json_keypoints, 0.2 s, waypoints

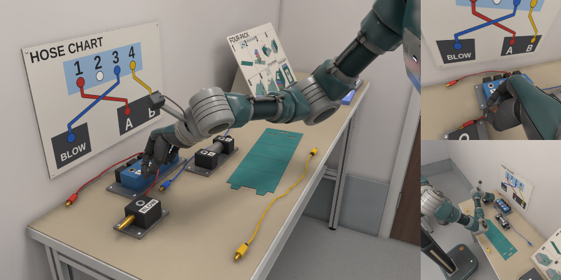R 567 -18 81, 39 31 -86, 63 -78 0, 0, tips 16 37 122, 17 56 123, 6 43 73, -10 40 65, -21 39 59. Base. Camera 231 612 488, 26 -87 -43, -96 -29 0
{"arm": {"points": [520.0, -55.4, 185.0, 560.9, -10.1, 81.2, 573.5, -25.6, 81.3], "thumb": [15.9, 36.8, 122.0], "index": [16.8, 55.8, 123.1], "middle": [6.4, 43.3, 73.3], "ring": [-9.7, 40.4, 65.0], "little": [-21.3, 39.3, 58.9]}, "base": [0.0, 0.0, 0.000]}

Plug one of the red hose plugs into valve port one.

{"arm": {"points": [508.5, -67.9, 160.8, 550.7, -18.9, 58.7, 568.0, -42.1, 58.7], "thumb": [15.2, 29.6, 124.7], "index": [14.8, 63.9, 125.4], "middle": [5.8, 44.1, 74.0], "ring": [-9.8, 40.3, 64.9], "little": [-21.1, 39.4, 59.4]}, "base": [0.0, 0.1, 0.000]}
